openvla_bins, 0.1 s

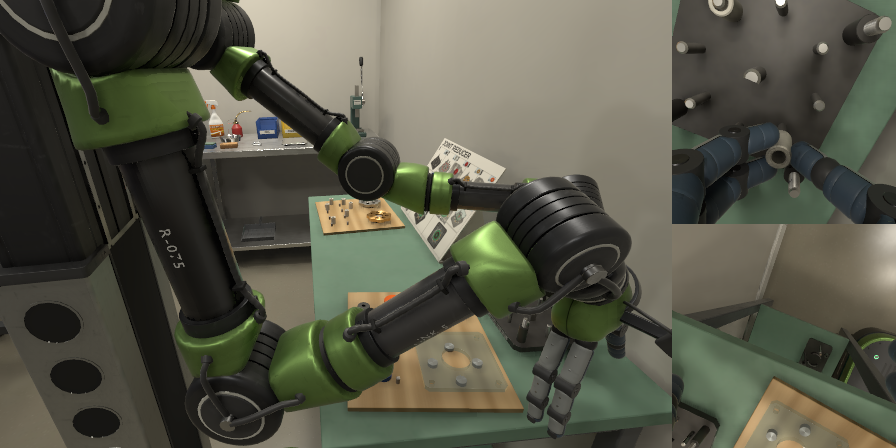R 289 182 416, 20 89 40, -84 37 -40, 126, tips 0 -75 146, 12 74 147, -12 74 147. L 451 163 697, -2 91 41, 93 -13 34, 6, tips 0 12 145, 12 -12 147, -12 -11 146. Base. Camera 515, -3 -91 -41

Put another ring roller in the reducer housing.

128 128 128 128 128 128 255 128 128 128 128 128 128 128 128 128 128 129 129 128 128 128 0 128 128 128 128 128 128 128 128 128 128 128 128
